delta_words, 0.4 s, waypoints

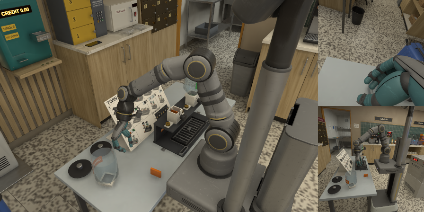R -136 654 647, 39 91 -15, -83 27 -49, 20, tips 12 23 105, 18 56 106, 4 56 105. Base. Camera 887, -1 57 82, 100 1 0

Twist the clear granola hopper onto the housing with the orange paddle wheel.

R left 50 down 23 away 32 tipnear 8 ccw 12 tipleft 27 open 1t500500500i500500499 B500500500
